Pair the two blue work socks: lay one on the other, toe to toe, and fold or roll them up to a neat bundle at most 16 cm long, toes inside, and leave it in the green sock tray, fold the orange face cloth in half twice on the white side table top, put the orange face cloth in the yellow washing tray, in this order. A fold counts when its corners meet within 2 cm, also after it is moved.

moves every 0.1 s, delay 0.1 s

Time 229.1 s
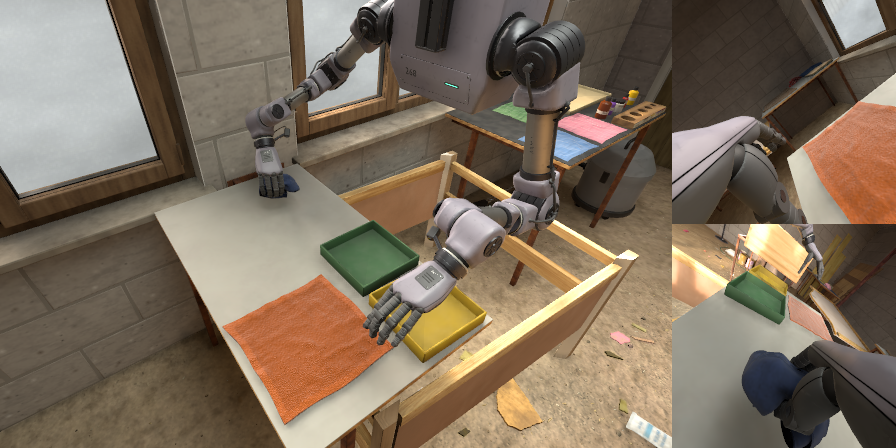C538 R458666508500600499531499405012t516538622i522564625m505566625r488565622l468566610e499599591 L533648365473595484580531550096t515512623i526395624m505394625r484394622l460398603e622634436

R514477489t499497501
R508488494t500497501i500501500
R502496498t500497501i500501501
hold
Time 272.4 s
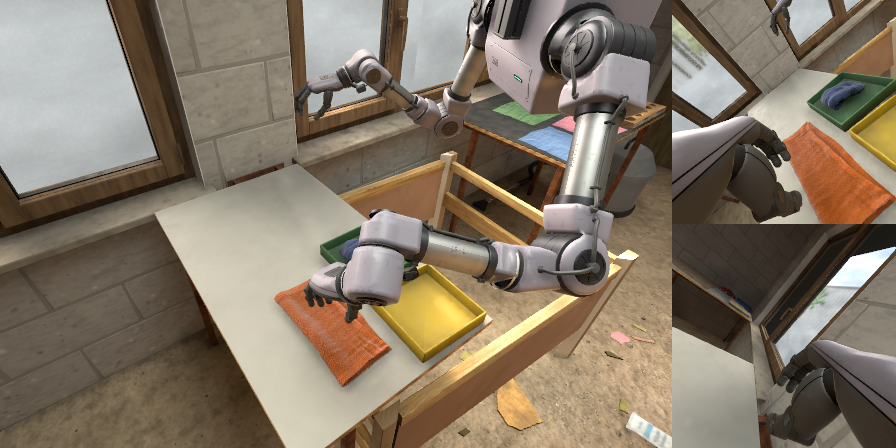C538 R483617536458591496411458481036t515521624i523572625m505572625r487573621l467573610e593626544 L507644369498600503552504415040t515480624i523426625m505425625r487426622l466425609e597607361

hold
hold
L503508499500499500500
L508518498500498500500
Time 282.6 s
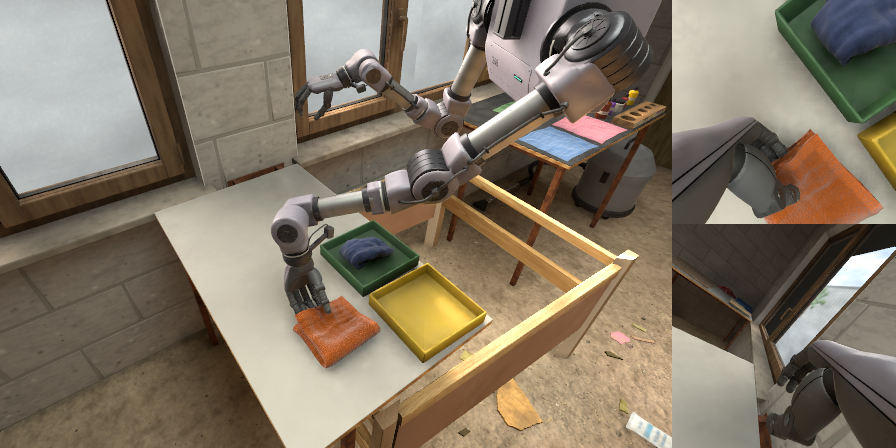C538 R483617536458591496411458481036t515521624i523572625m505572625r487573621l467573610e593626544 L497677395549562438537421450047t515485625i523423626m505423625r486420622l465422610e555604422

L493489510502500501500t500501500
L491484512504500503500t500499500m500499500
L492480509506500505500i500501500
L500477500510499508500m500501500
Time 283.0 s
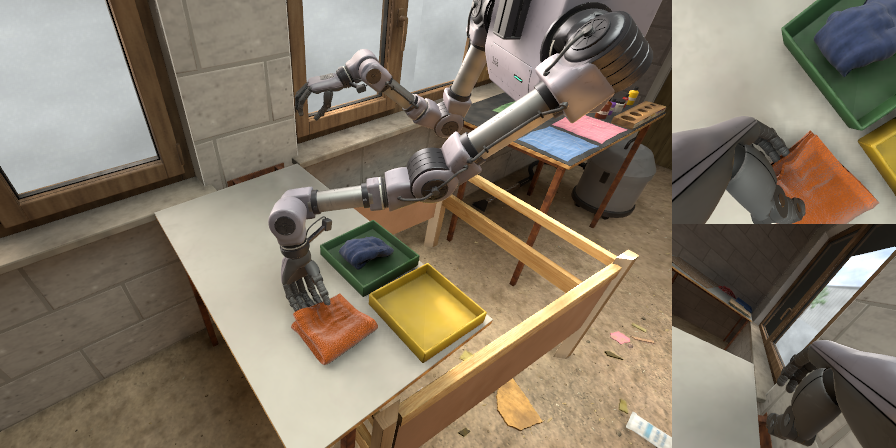C538 R483617536458591496411458481036t515521624i523572625m505572625r487573621l467573610e593626544 L494672399546566441540425447056t515488624i524418625m505418625r486419622l465419610e556606424

L507475490514499511500m500501500
L511474482517500513500
L513477479518500513500
L515485479517499513500
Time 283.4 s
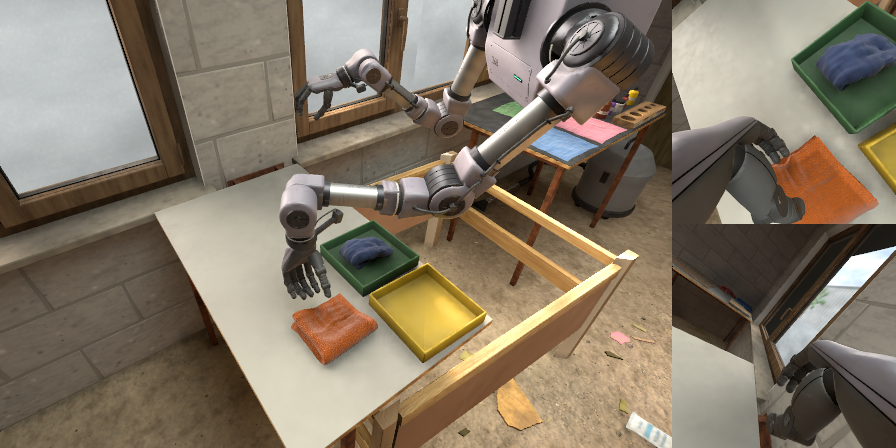C538 R483617536458591496411458481036t515521624i523572625m505572625r487573621l467573610e593626544 L496663396536581454549442435054t515488624i524419625m505418625r486419622l465418610e565613418

L516491478517499513500
L518497477517499513500
L518499476517499514500
L519500476517499514500
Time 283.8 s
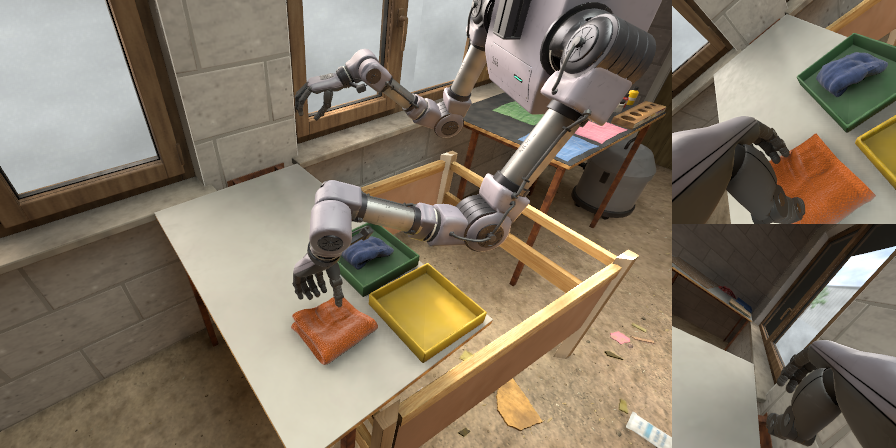C538 R483617536458591496411458481036t515521624i523572625m505572625r487573621l467573610e593626545 L502659389519595476558470425054t515488624i524419625m505419625r486419622l465418610e580620400

L518500477517499512500
L515500481514499510500
L511500485511499508500
L505500493506499504500
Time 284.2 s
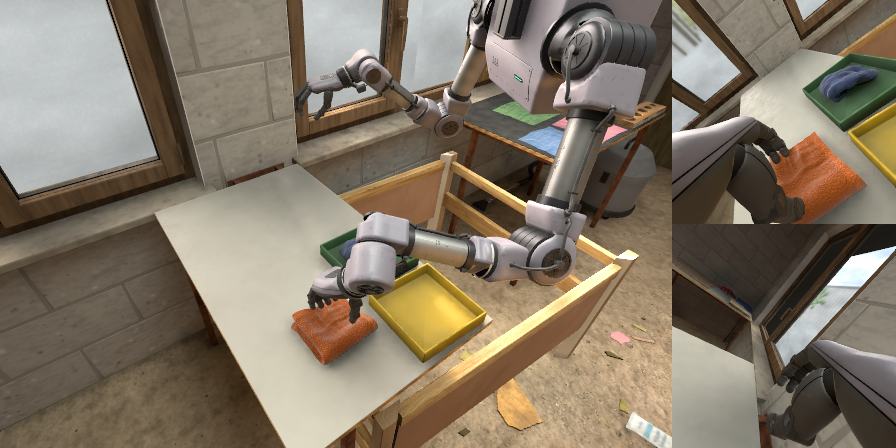C538 R483618536458591496411458481036t515521624i523572625m505572625r487573621l467573610e593626545 L508659380501600498562498421054t515488624i524419625m505419625r486419622l465418610e599618376

hold
L500501500
hold
B501499501
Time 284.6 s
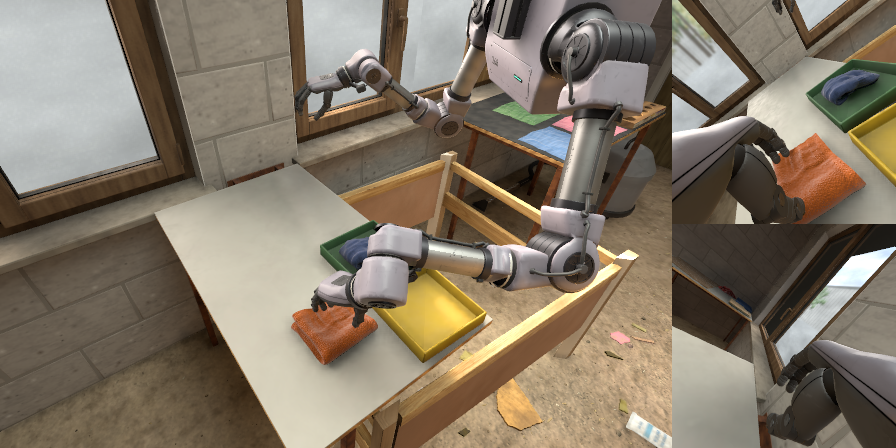C538 R483617536458591496411458481036t515521624i523572625m505572625r487573621l467573610e593626544 L509659379498600503562504422054t515488624i524419625m505419625r486419622l465418610e602616371

B504493510
B510482525
L498500502 B517469542
B524458556
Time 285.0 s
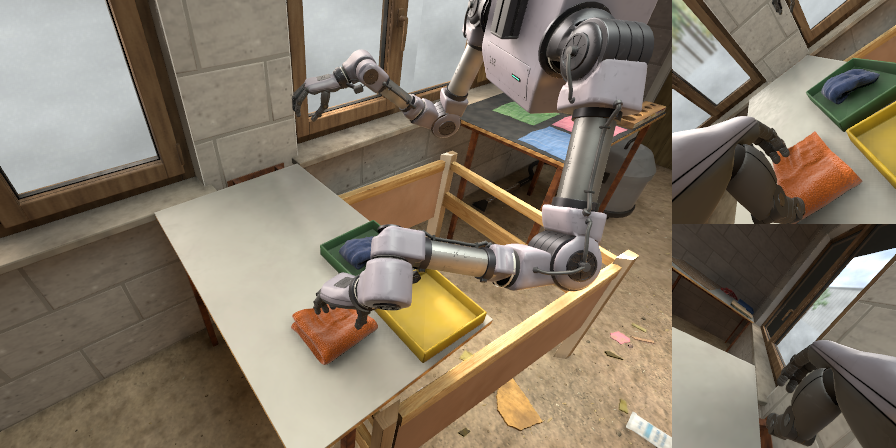C538 R478618534458591494412458477036t515521624i523572625m505572625r487573621l467573610e584626549 L512659377498600503566504425054t515488624i524419625m505419625r486419622l465418610e605615377

B528452565
B529450567
B528452566
B524458558
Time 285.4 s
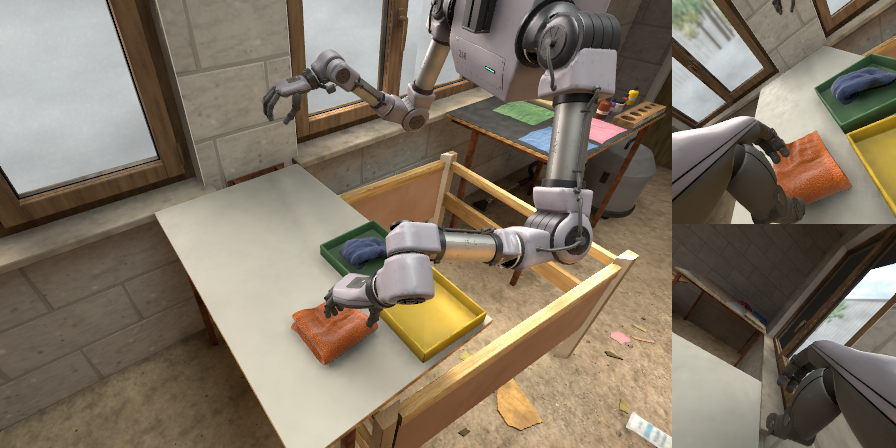C538 R455618525460591487418458461036t515521624i523572625m505572625r487573621l467573610e556626559 L517659378497600503579504439054t515488624i524419625m505419625r486419622l465418610e609615395

L501500499500500500500 B519468544
B511480527
hold
hold
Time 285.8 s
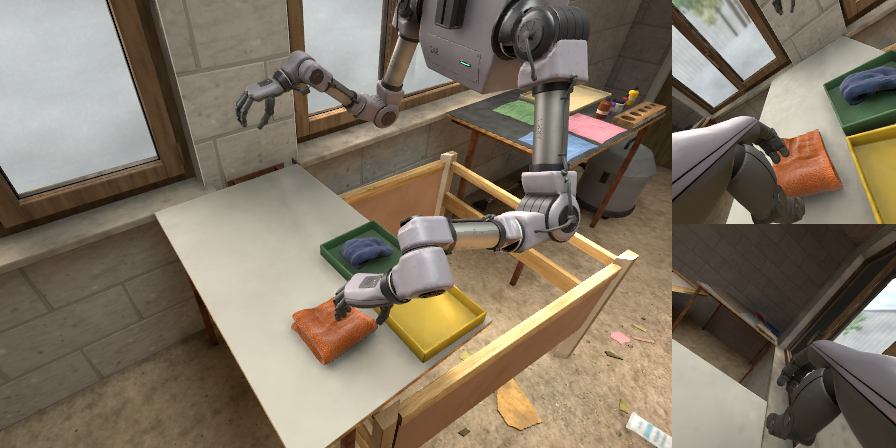C538 R441617517462591482423458451036t515521624i523572625m505572625r487573621l467573610e542626562 L520659378496600503586505448054t515488624i524419625m505419625r486419622l465418610e611615403

L502500499
hold
hold
hold
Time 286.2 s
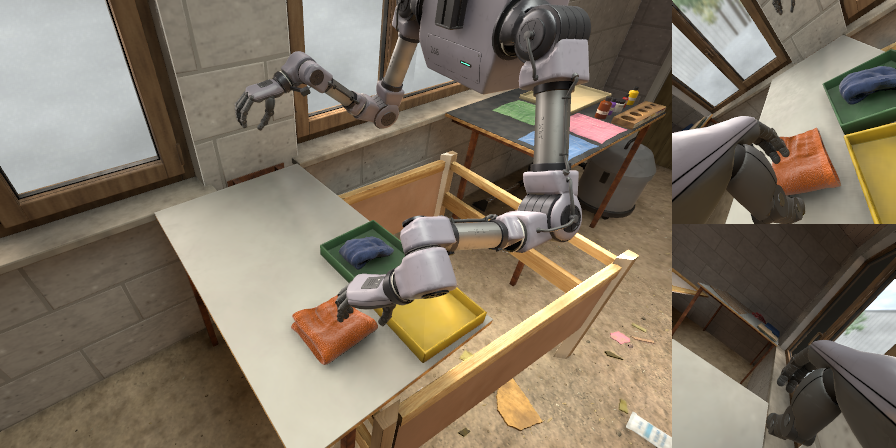C538 R442617517462591482423458452036t515521624i523572625m505572625r487573621l467573610e543626562 L520659378496600503585504448054t515488624i524419625m505419625r486419622l465418610e611615403

hold
hold
L497504500501503501500
L494508501501506502500
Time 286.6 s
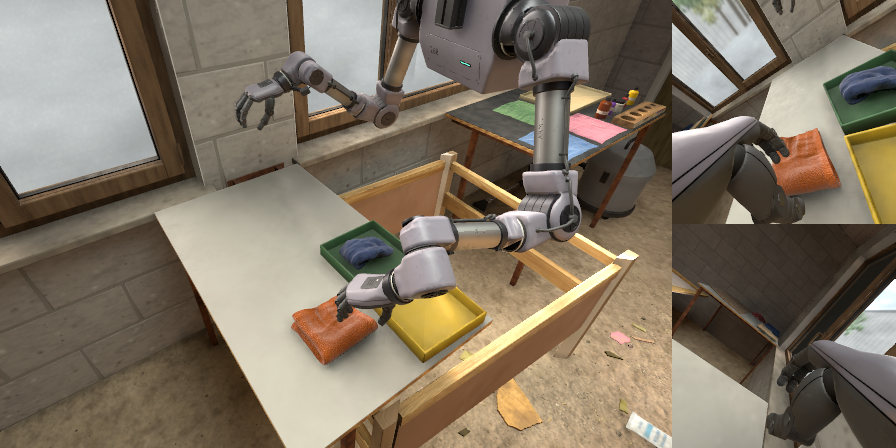C538 R442617517462591482423458452036t515521624i523572625m505572625r487573621l467573610e543626562 L520659378496600503585504448054t515488624i524419625m505419625r486419622l465418610e610615403

L489513501502510503500
L486516501503513503500
L485518501503514503500
L486517502502513504500
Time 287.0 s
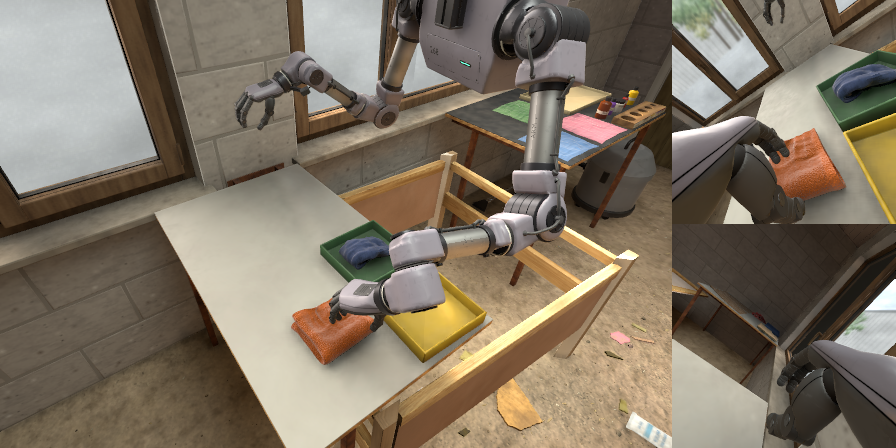C538 R442618517462591482423458452036t515521624i523572625m505572625r487573621l467573610e543626562 L516665379494600507577509437054t515488624i524419625m505419625r486419622l465418610e602616403

L489515502502511503500
L492511501502508502500
L495505500501504501500
hold
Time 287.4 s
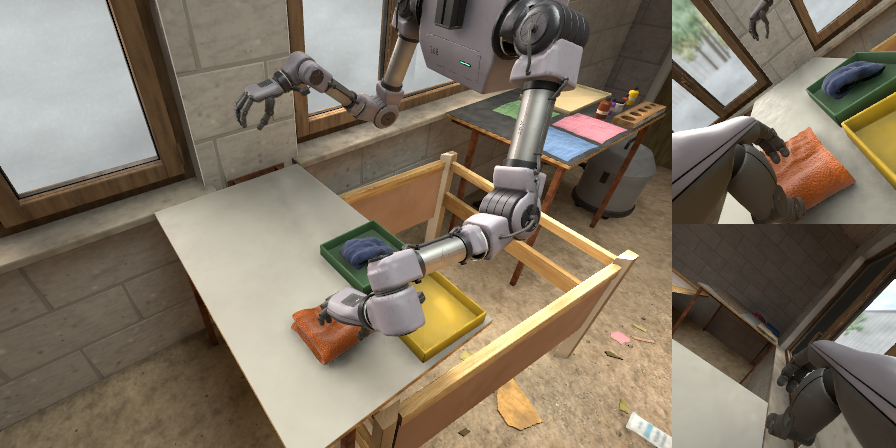C538 R442617517462591482423458452036t515521624i523572625m505572625r487573621l467573610e543626562 L511671379490599511565515426054t515488624i524419625m505419625r486419622l465418610e591614404

hold
hold
hold
L501508500500501500500
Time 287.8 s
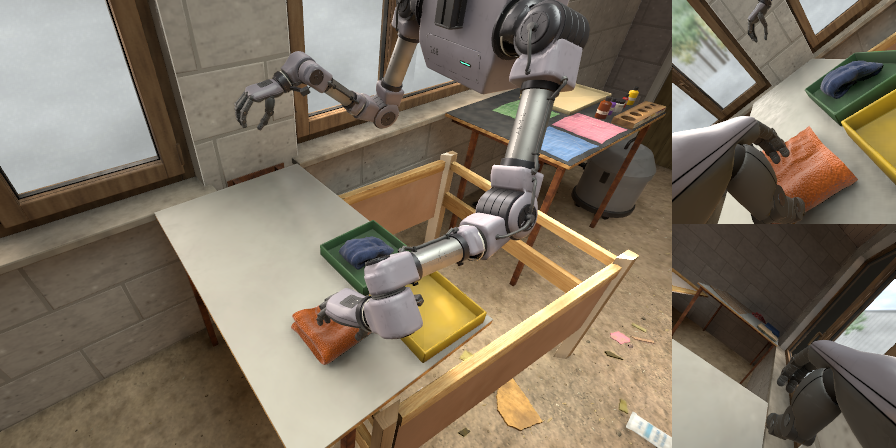C538 R442617517462591482423458452036t515521624i523572625m505572625r487573621l467573610e543626562 L511671379490599511565515425054t515488624i524419625m505419625r486419622l465418610e590614404

L501517500
L501523500500501500500
L501525500499501500500
L500521500499501500500
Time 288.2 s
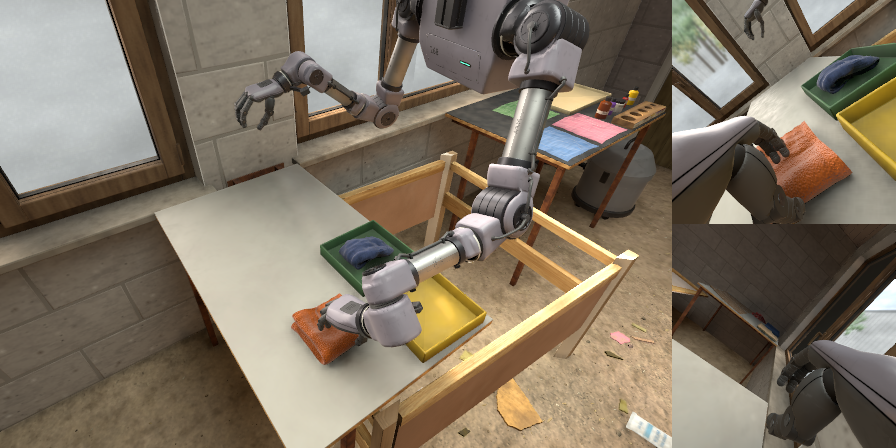C538 R442617517462591482423458452036t515521624i523572625m505572625r487573621l467573610e543626562 L511679379491599512564515424054t515488624i524419625m505419625r486419622l465418610e586614405

L500514500t500498500i500502500m500501500r500502500
L499507500i500501500m500500501r500504500l501503500
L499503501t500490499i500505500m500502500r501506500l501506500
L499502503t501477496i499512499m500506499
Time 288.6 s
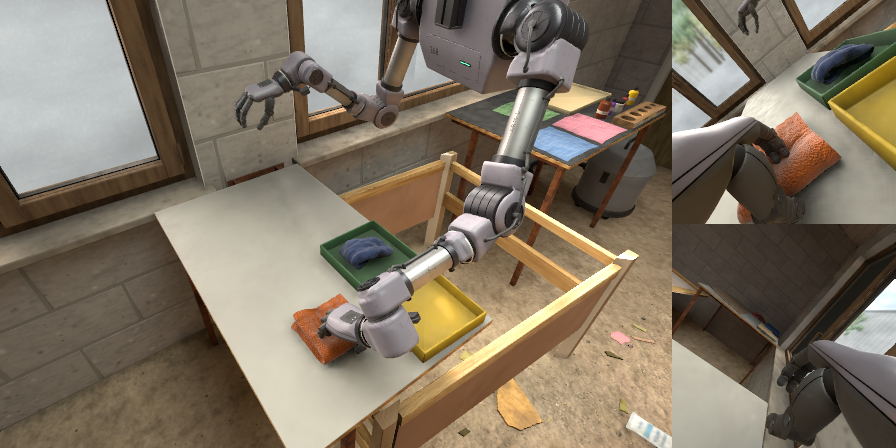C538 R442617517462591482423458452036t515521624i523572625m505572625r487573621l467573610e543626562 L511683379490599511563515424053t515487624i524420625m505419625r486421622l465420610e584613405

L499502503t502473495i499514499m500507499r500504500l501504500
L500502502t503467489i498521496m500511498r500505500l501504500
L500502501t503472488i498521494m500513498r501507500l501506500
L500503501t502479490i498520494m500513498r501508500l502507500
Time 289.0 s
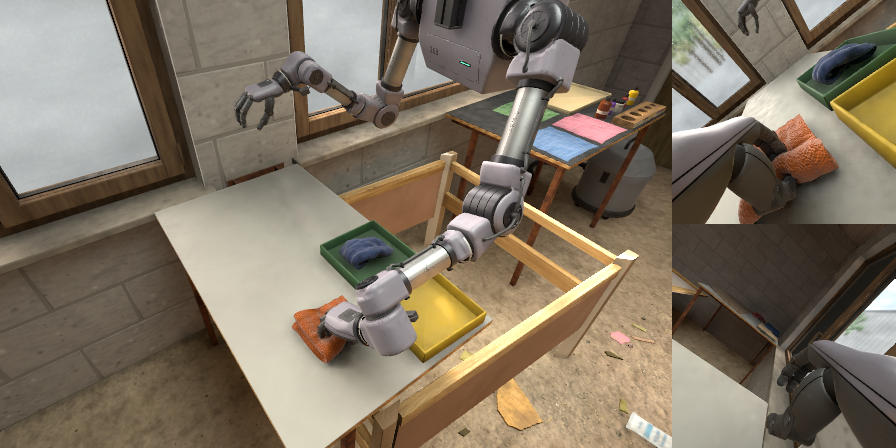C538 R442617517462591482423458452036t515521624i523572625m505572625r487573621l467573610e543626562 L510683380490599512563515424012t517457618i522432624m505429623r487427622l466426610e583614406

L500503502t502483492r501507500l501507500
Lt502482491i498520494m500510498r500506500l501506500
L501503502t502480491i498521494m500510498r500505500l501505500
L500503502t503479489m500511497r500504500
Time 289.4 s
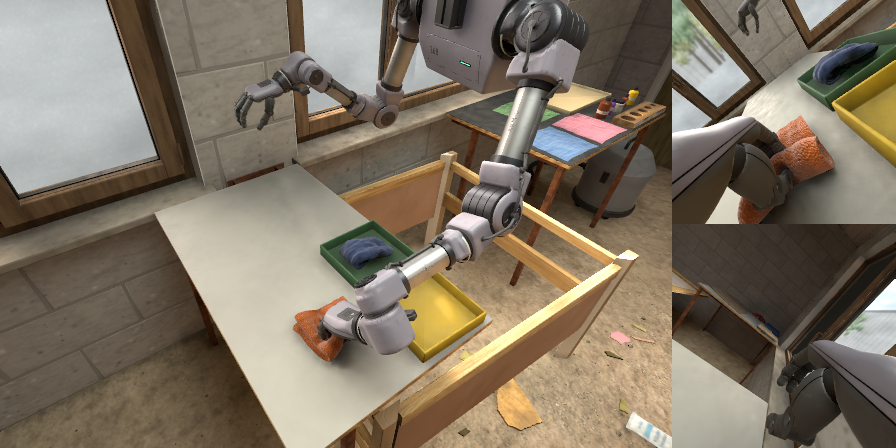C538 R442617517462591482423458452036t515521624i523572625m505572625r487573621l467573610e543626562 L510683381490599511563515424007t517456619i522434624m505433624r488435622l468435610e583614406

L500503503i498522493m500511497r500504499l501503500
L500503503t503477488i498522492m500511497r500504499l501503500
L500504503i498523492m500511497r500504499
L499504504t503476487m500511496r500504500
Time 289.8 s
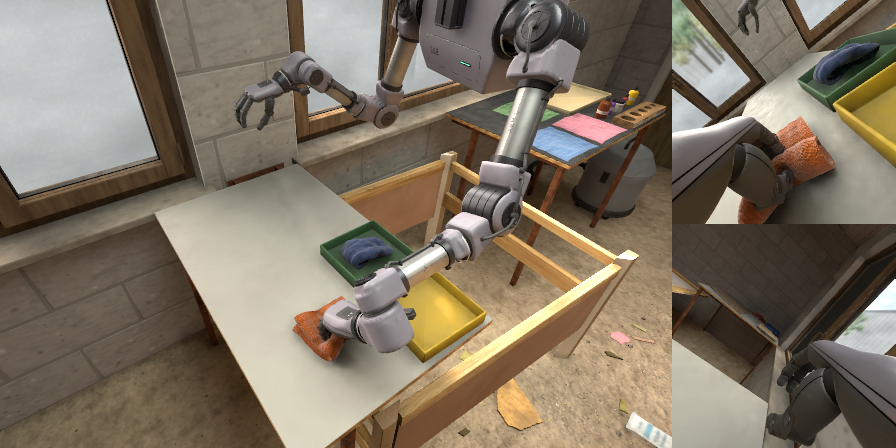C538 R442617517462591482423458452036t515521624i523572625m505572625r487573621l467573610e543626562 L509683381490599511563515424006t517456619i522435625m505436624r488438622l469439610e583614407

Lt503475487m500511496l500501499
L499504504i498523491m500511496l500501500
L499504504r500502500l500501500
Lt503474486i498524491m500512496r500502499l500501500
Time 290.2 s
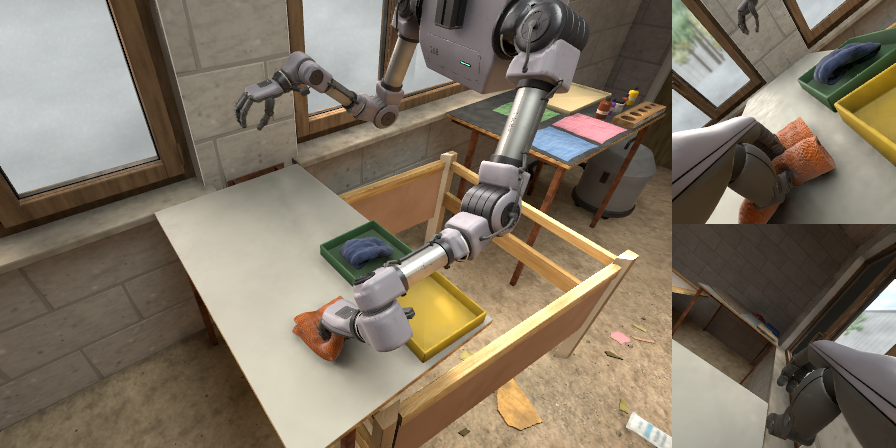C538 R442618517462591482423458452036t515521624i523572625m505572625r487573621l467573610e543626562 L509683382490599511563515424006t517457620i522435625m505436625r488440622l469440609e583614407

hold
Lr500502500l500501500
L501502503l500501500
L500494504i498524490m500512495
L500485505t503473485r500502499
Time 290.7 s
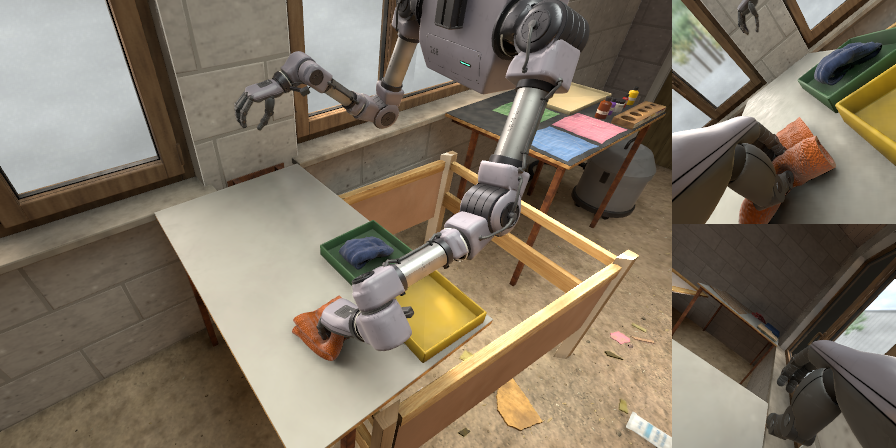C538 R442617517462591482423458452036t515521624i523572625m505572625r487573621l467573610e543626562 L508682382490599511563515424006t517457620i522436626m505437625r488441622l470442609e583615407

L499478503i498525490r500502499l500501500
L499476501
L499485501
L500495501
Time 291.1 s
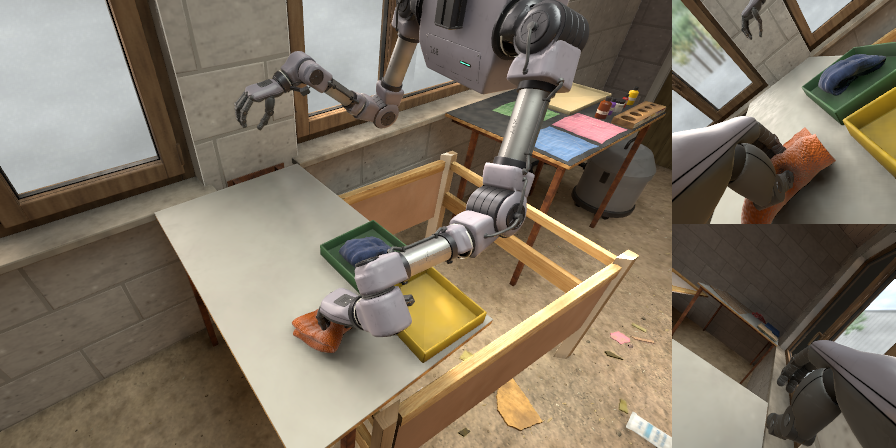C538 R442617517462591482423458452036t515521624i523572625m505572625r487573621l467573610e543626562 L508673383490599511563514424006t517457620i522436626m505437625r488442622l470443609e587616407

Lm500513495
hold
Lt503472485
Lr500502500
L501499499500498500500
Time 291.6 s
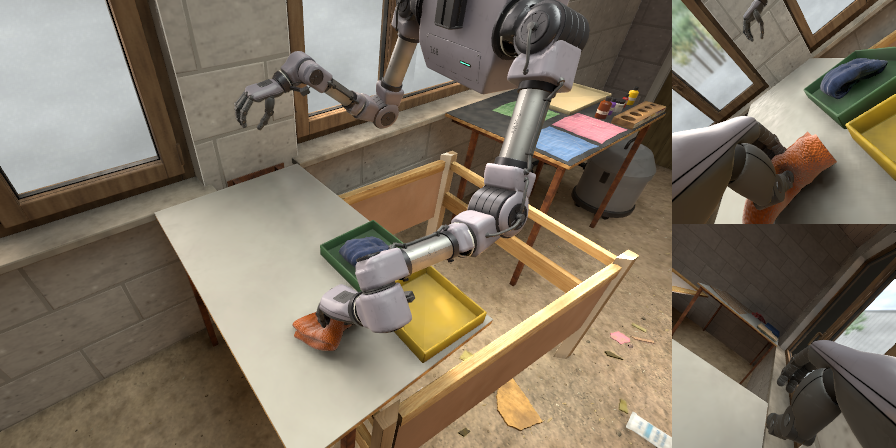C538 R442617517462591482423458452036t515521624i523572625m505572625r487573621l467573610e543626562 L508673384491599511563515424006t517457620i522436626m505437626r488442622l470443609e587616407

L504497498500493500500i498526490l500501500
L508494498500487501500r500502499
L510493498501483501500t504472484m500514494
L510492498501482501500i498526489r500503499
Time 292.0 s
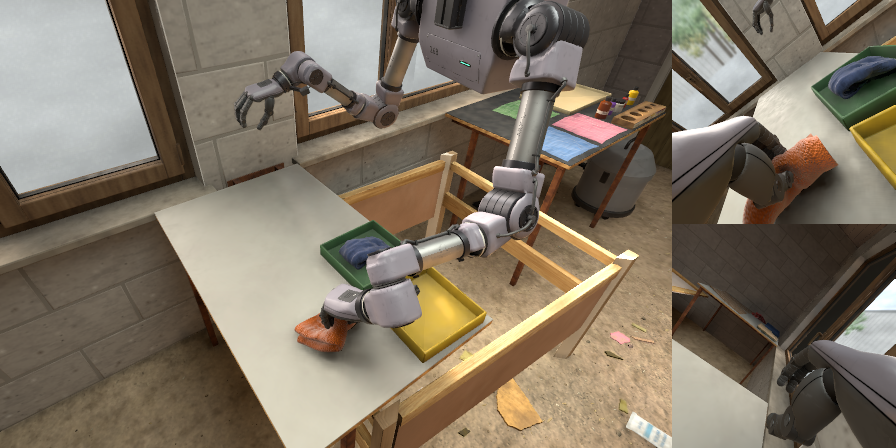C538 R442617517462591482423458452036t515521624i523572625m505572625r487573621l467573610e543626562 L511671383488599510575515436006t516457621i522436626m505437626r488443622l470444609e597618407

L509491497501481501500
L510491497500481501500
L511492498500480501500t505471484
L511493498500481501500
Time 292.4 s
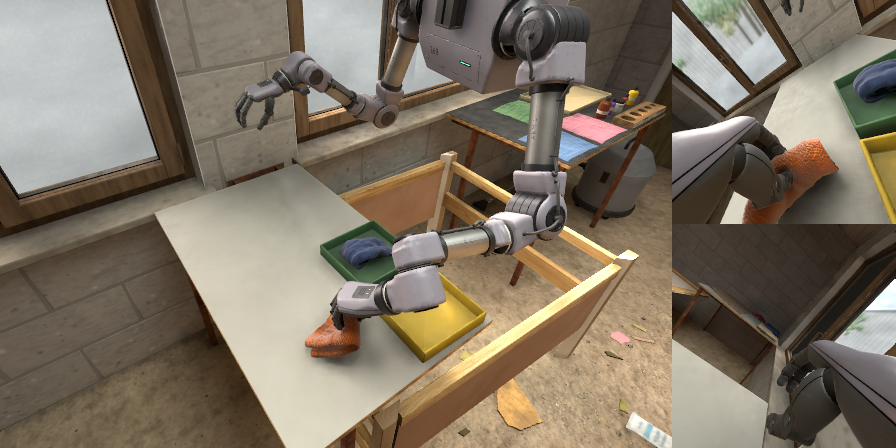C538 R442617517462591482423458452036t515521624i523572625m505572625r487573621l467573610e543626563 L515667381485599506590516459005t514457621i522436626m505436626r488443622l470444609e611619409

L510492497501481501500l500501500
L510492498501481501500i498526489m500515494
L510493499500481501500
L512495501500480501500
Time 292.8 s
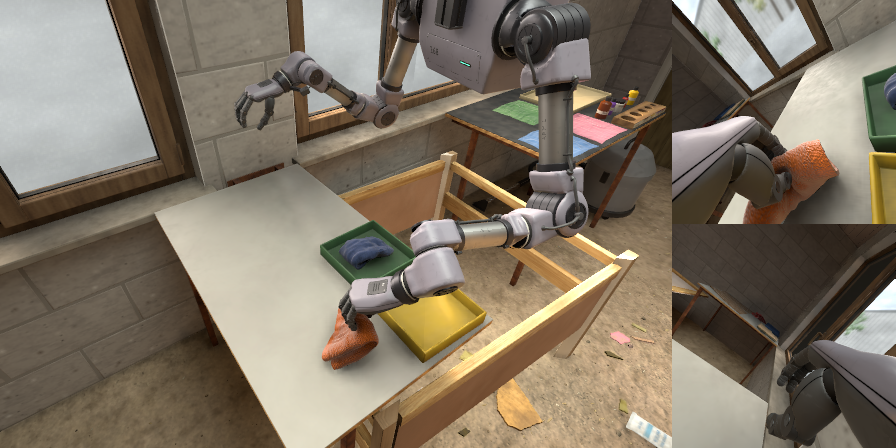C538 R442617517462591482423458452036t515521624i523572625m505572625r487573621l467573610e543626562 L519664380483598502597517485005t513457621i522437626m505436626r488442623l470444609e622619412

L513496503500480500500
L514497505500481500500r501508497
L514498506500481500500
L514499507500480500500
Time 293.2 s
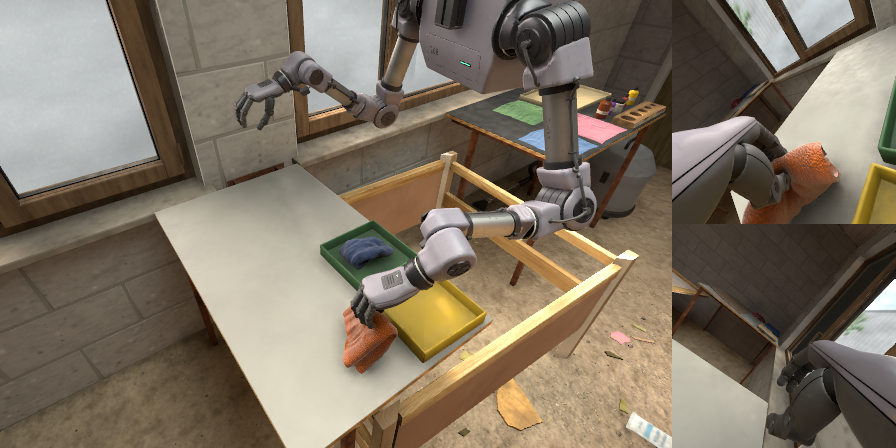C538 R442617517462591482423458452036t515521624i523572625m505572625r487573621l467573610e543626562 L524662381482598498598518510005t511457621i522438626m505436626r488442623l470445609e628620418

L514500507500481500500
L514499507500481500500
L514499506500481500500t509470483
L516500508499482500500
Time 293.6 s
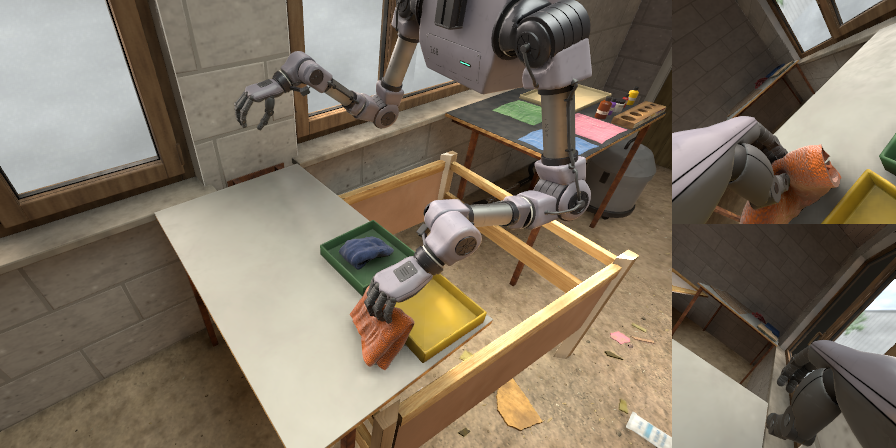C538 R442617517462591482423458452036t515521624i523572625m505572625r487573621l467573610e543626562 L531662384484598494590518540005t510457621i522439626m505436626r488442623l470445609e633623434

L519502511499484500500m500516493
L523505514500489500500
L528508517
L531510519500499499500l500501500
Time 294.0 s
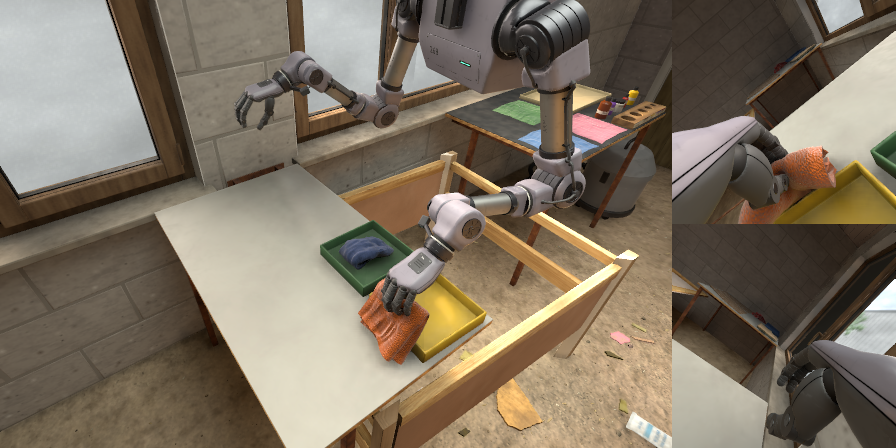C538 R442617517462591482423458452036t515521624i523572625m505572625r487573621l467573610e543626562 L539663389485598491582518554005t509457621i522440626m505436626r488442623l470445609e636623444

L530512520
L528514519501500498500
L525515517502500497500
L524516515503500496500
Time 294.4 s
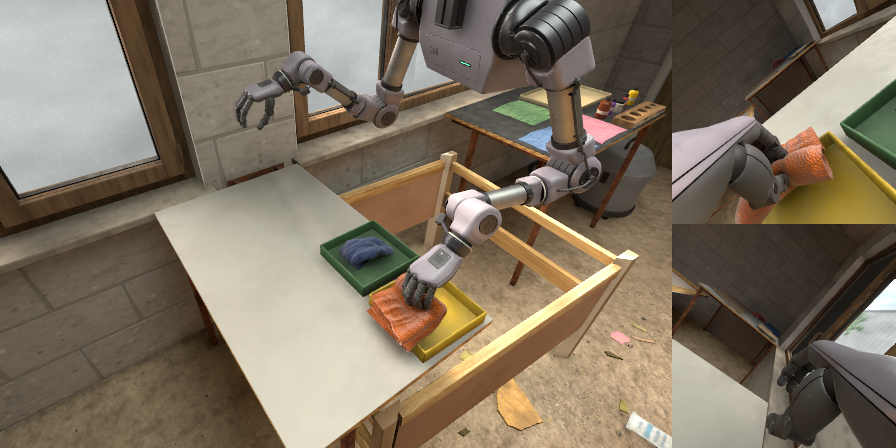C538 R442617517462591482423458452036t515521624i523572625m505572625r487573621l467573610e543626562 L553669398488599492583515554005t509457621i522440626m505436626r488442623l470445609e650617454

L522516515503500496500
L520515514503499496500t511469483
L517513512503499496500i498523490
L515512510503500496500
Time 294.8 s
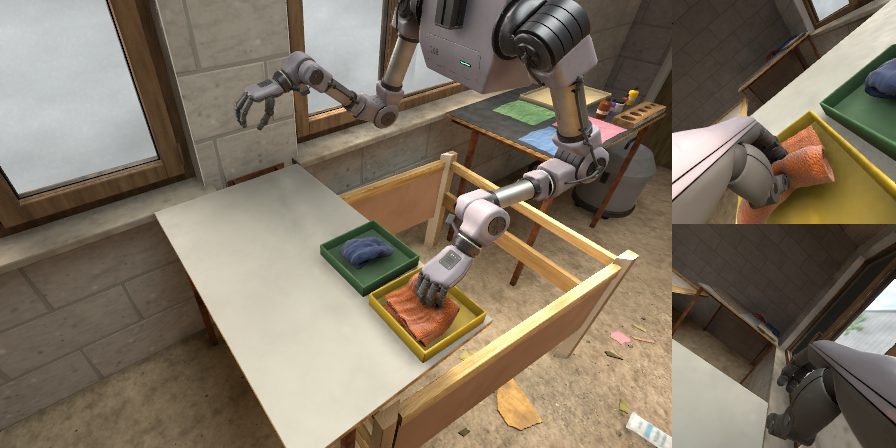C538 R442617517462591482423458452036t515521624i523572625m505572625r487573621l467573610e543626562 L562676404494600496583508555005t509458621i522440626m505436626r488442623l470445609e654614459

L513510508502500497500
L510508506501500498500
L505504503m500516493
hold
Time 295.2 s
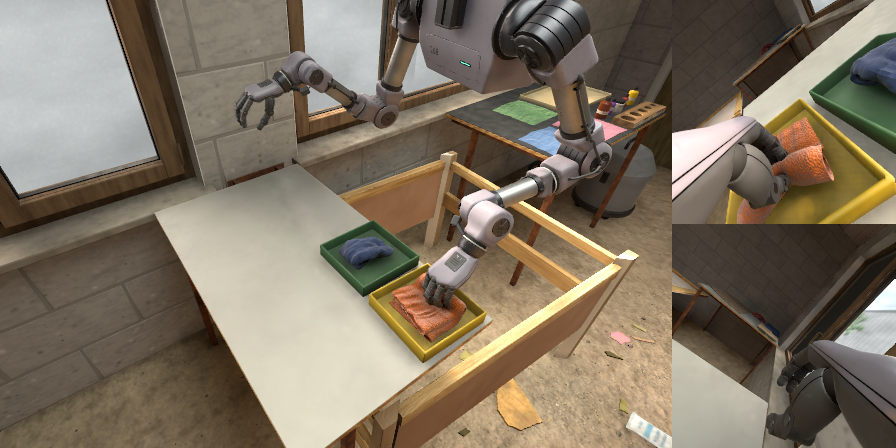C538 R442617517462591482423458452036t515521624i523572625m505572625r487573621l467573610e543626562 L566679407496600498584504554005t509458621i522440626m505437626r488442623l470445609e656613460

hold
hold
L501500501t511469483
L502500501t509481492i499513494m500509496r500501498l499495501
L503500502t507505501i500497499m500498498r499492499l497488501
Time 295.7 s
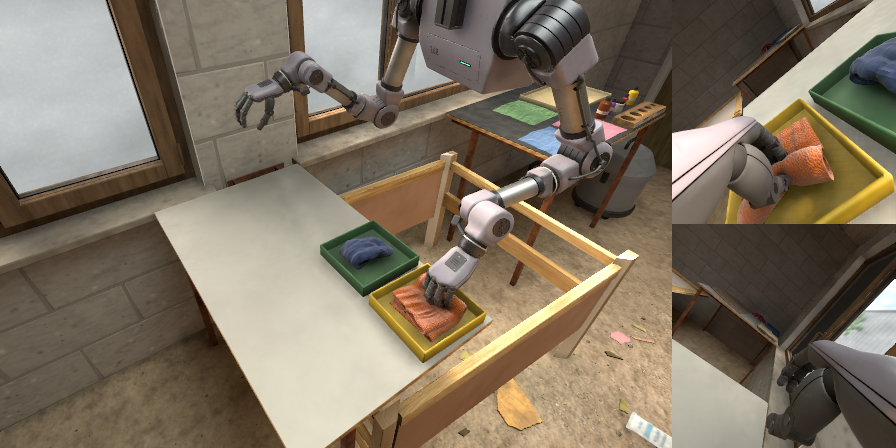C538 R442617517462591482423458452036t515521624i523572625m505572625r487573621l467573610e543626562 L566679407497600498584504554005t509458621i522440626m505436626r488442623l470444610e656612460

L503500502t506520503i501488500m500491499r499490499l497485500
L503499502t506522503i501487500m500490499r499490499
L502499502t503520502i501488500m500492500r499490500l499493499
L502499502t501508500i500496500m500497500r499494500l499495500
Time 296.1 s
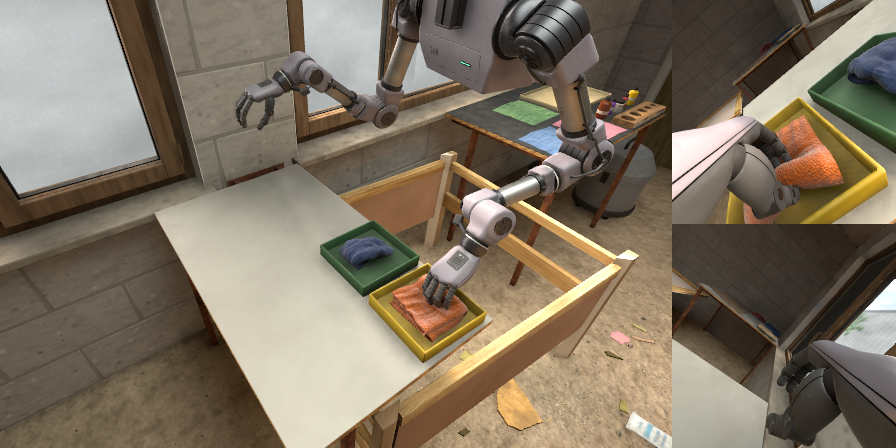C538 R442617517462591482423458452036t515521624i523572625m505572625r487573621l467573610e543626562 L567678408497600498584504554034t515477624i523428625m505428625r487431622l467430610e657612461

L502498501t499501500l499496500
L502492501t499497500m500501500
L503485501i500501500
L503478502
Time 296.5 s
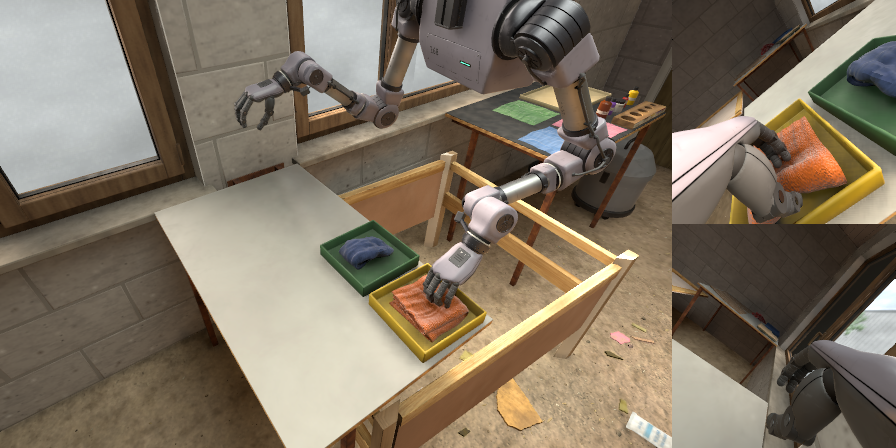C538 R442617517462591482423458452036t515521624i523572625m505572625r487573621l467573610e543626562 L568675408497600498584504555039t515480624i523426625m505427625r487426622l466426610e659610462

L502474502
L494473499
L487476495
L483482493
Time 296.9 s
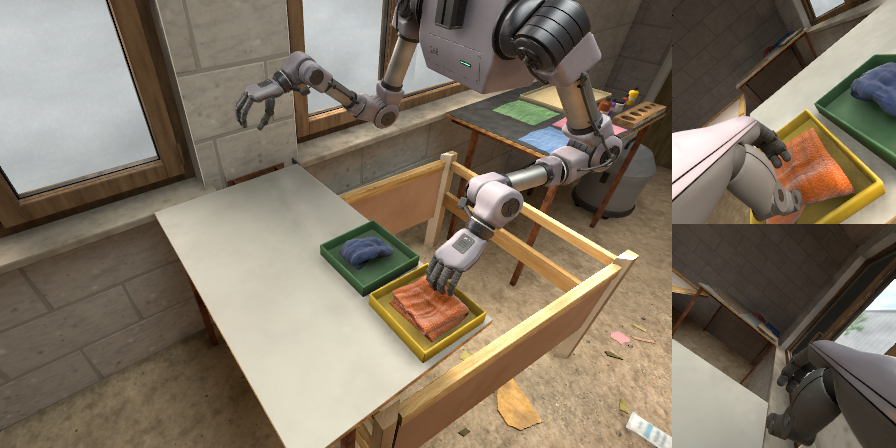C538 R442618517462591482423458452036t515521624i523572625m505572625r487573621l467573610e543626562 L566664408497600498584504555038t515480625i523427625m505427625r487426622l466426610e660610460

L485488493
L491494496
hold
hold
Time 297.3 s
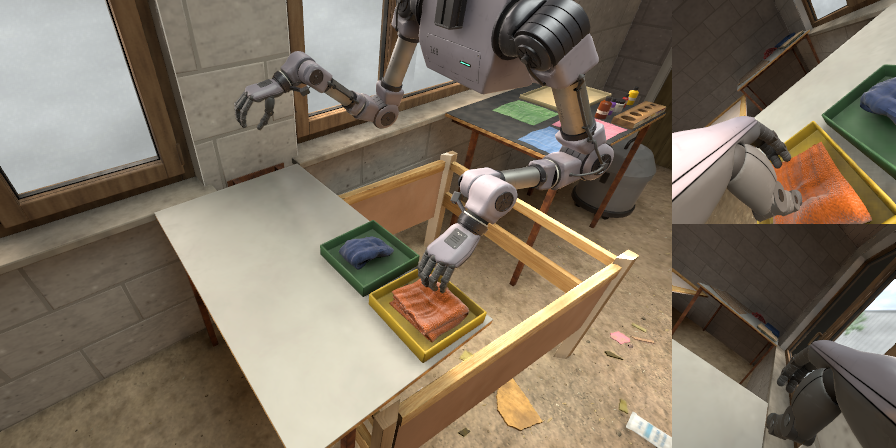C538 R442617517462591482423458452036t515521624i523572625m505572625r487573621l467573610e543626562 L562661406497600498584504555038t515480625i523427625m505427625r487426622l466426610e656613458

hold
L498505505t500503500i500497500m500497500r500497500l499497500
L496510509499499502500t500507500i501493500m500493500r499493500l499494500
L494512513498498503500t500510500i501490500m500490500r499491500l499493500
L495513513498499503500t500511500i501489500m500489500r499489500l498490500
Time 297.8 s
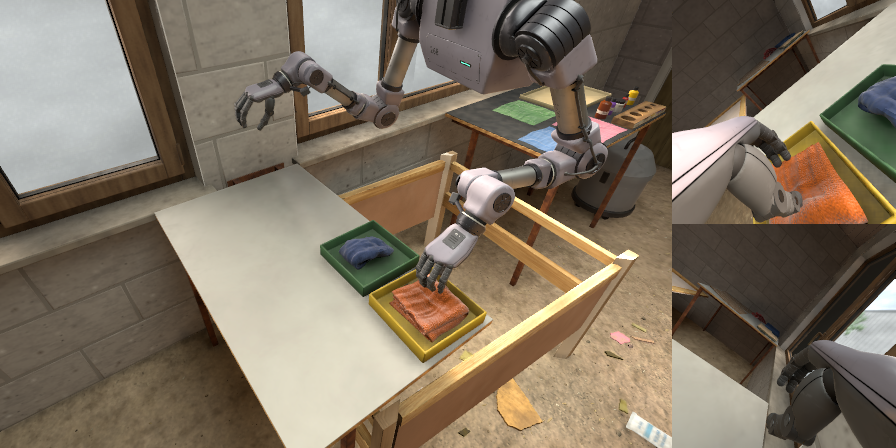C538 R442617517462591482423458452036t515521624i523572625m505572625r487573621l467573610e543626562 L561664408495600497583506555047t515484625i523422625m505422625r486421622l465421610e652614467

L495513512498499502500t500508500l499494500
L495513511498499502500
L495513511499499503500r500499500l500499500
L496514509499499502500
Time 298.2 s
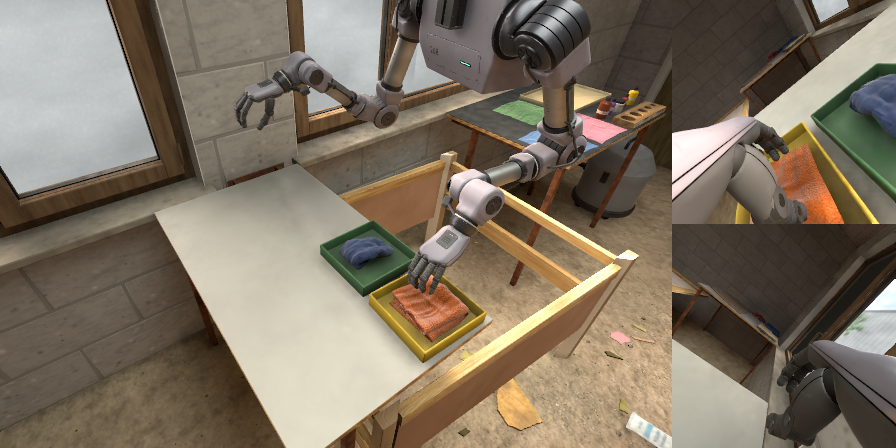C538 R442617517462591482423458452036t515521624i523572625m505572625r487573621l467573610e543626562 L559668413492600494582510556065t515493625i524413625m505413625r486413622l464414610e648614476

L497514504499499501500
L497513500
L497511498
L496509496
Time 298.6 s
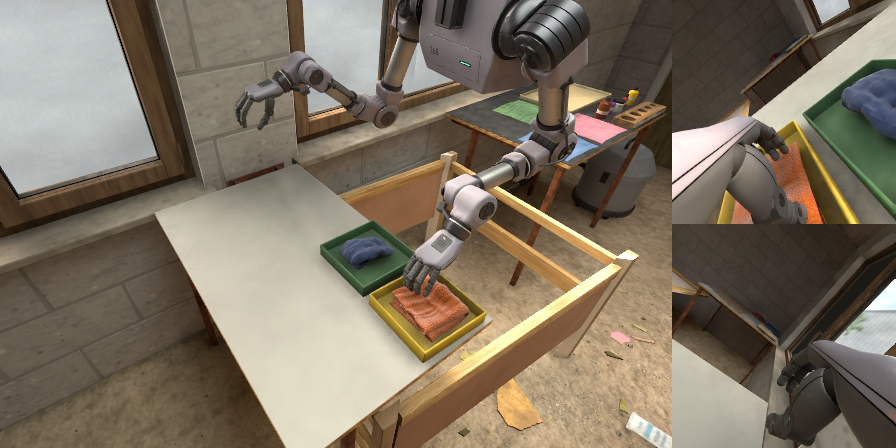C538 R442617517462591482423458452036t515521624i523572625m505572625r487573621l467573610e543626562 L557674415490599493581512557066t515494625i524413625m505413625r486412622l463413610e645614479

L495508496
L495508496
L496507497
L496508497
